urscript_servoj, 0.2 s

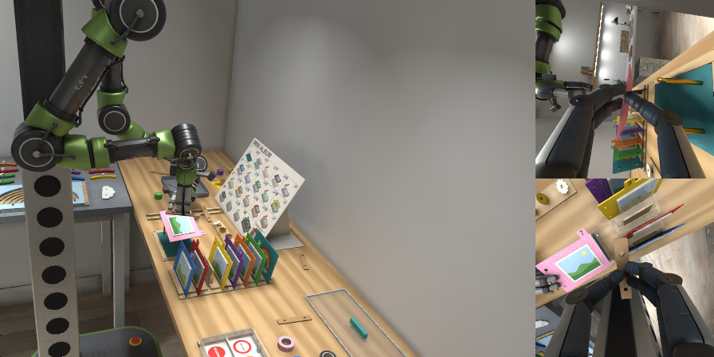R joints 1 -40 137 35 -83 111, 234 -166 1008, -2 -4 -100, -36 -93 5, 2, tips 0 -10 145, 12 9 147, -12 9 147. L joints -2 -5 69 39 -92 -129, 255 26 902, -54 -84 -4, 1 4 -100, 0, tips 0 8 145, 12 -7 146, -12 -6 146. Torso joints 803. Base. Camera -90 -1306 1629, 42 82 -39, 91 -40 12
servoj([0.0092, -0.7006, 2.3836, 0.6096, -1.4461, 1.9309]) # right
rq_move(251) # right
set_thumb([0.000, -0.010, 0.145]) # right
set_index([0.012, 0.009, 0.147]) # right
set_middle([-0.012, 0.009, 0.147]) # right
servoj([-0.0314, -0.0911, 1.1994, 0.6861, -1.6135, -2.2525]) # left
rq_move(255) # left
set_thumb([0.000, 0.008, 0.145]) # left
set_index([0.012, -0.007, 0.146]) # left
set_middle([-0.012, -0.006, 0.146]) # left
set_torso([0.803])
set_base([0.000, 0.000, 0.0000])

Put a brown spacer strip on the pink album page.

servoj([0.0097, -0.6991, 2.3826, 0.6091, -1.4474, 1.9314]) # right
rq_move(254) # right
set_thumb([0.000, 0.001, 0.140]) # right
set_index([0.012, 0.000, 0.143]) # right
set_middle([-0.012, 0.000, 0.143]) # right
servoj([-0.0247, -0.0277, 1.0312, 0.6821, -1.5975, -2.2731]) # left
set_thumb([0.000, -0.001, 0.141]) # left
set_index([0.012, 0.002, 0.143]) # left
set_middle([-0.012, 0.002, 0.143]) # left
set_base([0.000, 0.000, 0.0002])
